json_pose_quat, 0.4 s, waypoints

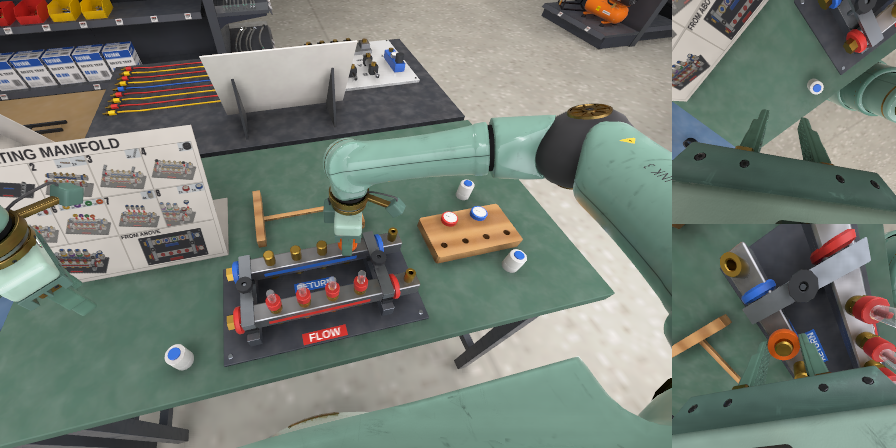R 453 -122 101, 0 -1 -100, -96 26 0, 41. L 372 304 221, 0 0 -100, -82 -58 0, 41. Base. Camera 106 -17 631, 59 -14 -79, -23 -97 0
{"right": {"position": [0.453, -0.122, 0.101], "rotation": [0.002, 0.607, -0.795, 0.003], "gripper": 0.041}, "left": {"position": [0.372, 0.304, 0.221], "rotation": [0.000, -0.888, 0.459, 0.001], "gripper": 0.041}, "base": [0.000, 0.000, 0.000]}

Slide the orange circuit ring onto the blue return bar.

{"right": {"position": [0.454, -0.122, 0.089], "rotation": [0.001, 0.607, -0.795, 0.004], "gripper": 0.031}}
